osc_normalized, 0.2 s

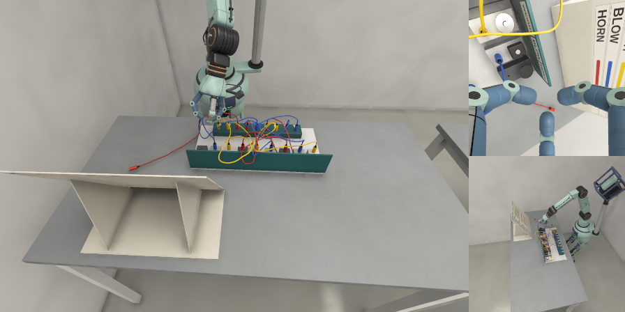R 531 -75 210, 37 -30 -88, 47 -75 45, 27, tips 0 -21 133, 18 11 132, -18 11 133. Base. Camera 1130 -36 688, -67 6 -74, 11 99 -2

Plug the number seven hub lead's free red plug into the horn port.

[-0.023, -0.291, -0.057, 0.036, -0.110, -0.287, 0.62, 0.000, 0.000, 0.000, 0.000, 0.000, 0.000, 0.000, 0.000, 0.000, 0.000, 0.000, 0.000]
